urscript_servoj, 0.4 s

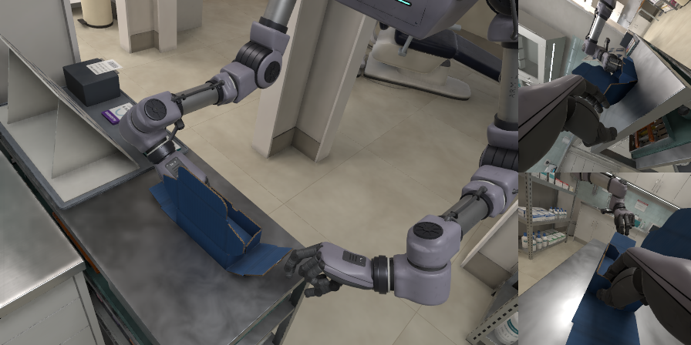R joints 17 -5 74 47 -102 -80, 417 -81 24, -25 21 -94, -1 97 22, 0, tips 15 41 123, 21 53 126, 5 54 125, -12 43 55, -28 40 50. L joints -12 25 103 88 -55 -99, 417 217 60, 50 -33 -80, -16 87 -46, 37, tips 15 -21 124, 23 -73 125, 5 -73 125, -11 -40 66, -27 -38 59. Torso joints 658. Base. Camera 815 372 697, -58 -45 -68, -71 69 15
servoj([0.2981, -0.0847, 1.2977, 0.8124, -1.7794, -1.3902]) # right
rq_move(255) # right
set_thumb([0.015, 0.041, 0.123]) # right
set_index([0.021, 0.053, 0.126]) # right
set_middle([0.005, 0.054, 0.125]) # right
set_ring([-0.012, 0.043, 0.055]) # right
set_little([-0.028, 0.040, 0.050]) # right
servoj([-0.2124, 0.4359, 1.8004, 1.5429, -0.9633, -1.7305]) # left
rq_move(157) # left
set_thumb([0.015, -0.021, 0.124]) # left
set_index([0.023, -0.073, 0.125]) # left
set_middle([0.005, -0.073, 0.125]) # left
set_ring([-0.011, -0.040, 0.066]) # left
set_little([-0.027, -0.038, 0.059]) # left
set_torso([0.658])
set_base([0.000, 0.000, 0.0000])

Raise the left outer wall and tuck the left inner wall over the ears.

servoj([0.3018, -0.0830, 1.2714, 0.8144, -1.7736, -1.3931]) # right
set_thumb([0.016, 0.051, 0.119]) # right
set_index([0.020, 0.045, 0.122]) # right
set_middle([0.005, 0.047, 0.122]) # right
set_little([-0.028, 0.040, 0.051]) # right
servoj([-0.2031, 0.3545, 1.7830, 1.5018, -0.9823, -1.7631]) # left
set_ring([-0.012, -0.041, 0.066]) # left
set_base([0.000, 0.000, 0.0001])
